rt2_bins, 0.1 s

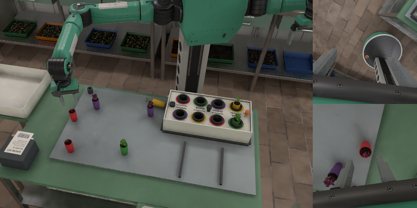R 425 -737 136, 0 1 -100, 0 -100 -1, 46. L 398 329 339, 0 0 -100, 0 -100 0, 110. Base. Camera 1403 -512 1110, -68 12 -73, 17 99 1

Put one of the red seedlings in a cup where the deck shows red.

0 128 127 127 128 128 128 148 128 128 128 128 128 128 0 128 128 128
